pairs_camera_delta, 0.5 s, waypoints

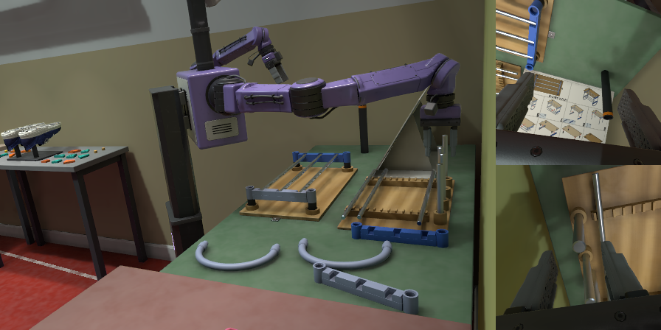R 514 -37 1152, 12 95 27, -89 -2 46, 50. L 149 -373 1885, 48 87 12, 32 -30 90, 94. Base. Camera 543, -12 -95 -27

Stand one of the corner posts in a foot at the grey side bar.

R: position x=+13 y=+102 z=+29 rotation rx=+0.0 ry=+0.5 rz=+0.1 grip=-7 | L: position x=+0 y=+0 z=+0 | base forward=+0 left=+0 turn_left=+0.0
